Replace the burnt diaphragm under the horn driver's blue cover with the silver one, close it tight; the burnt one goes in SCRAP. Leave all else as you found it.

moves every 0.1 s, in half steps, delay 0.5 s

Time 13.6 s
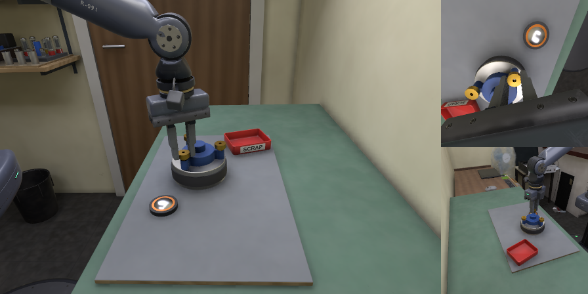C527 R477570376500600500413500451023e406466370

hold
hold
hold
R498494500500502500513
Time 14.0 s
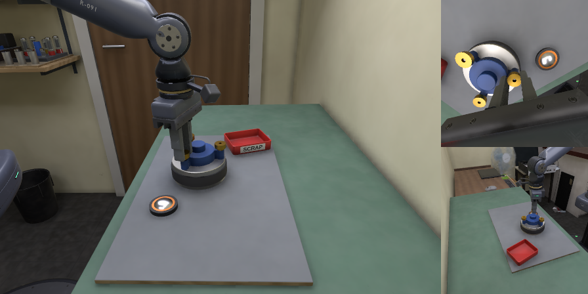C527 R477570376500600500469500405023e406466370

R498494500500512500500
R498496500500536500500
R499500498500564500500
R499500498500586500500
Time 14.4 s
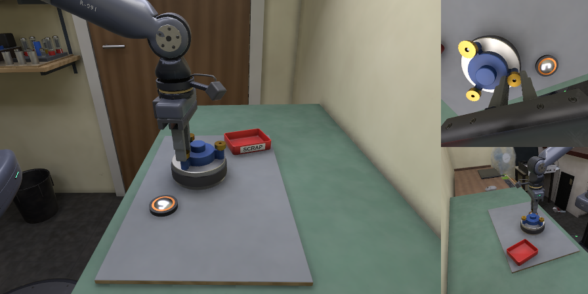C527 R477570376500600500483500401023e406466370

R498498500502598500500
R498498500502604500500
R498500500500608500500
R498500500500606500500
